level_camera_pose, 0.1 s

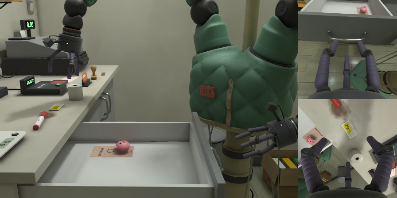R -306 207 1038, -21 97 -9, -98 -21 4, 102. L 285 386 813, -93 37 3, -16 -47 87, 56. Camera 466, 0 28 96, 100 1 0
R424552509479597491402479504102 L571596453407537503484453587056

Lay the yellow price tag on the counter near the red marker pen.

R426546510472595488404473505102 L571597453407537503484453587056
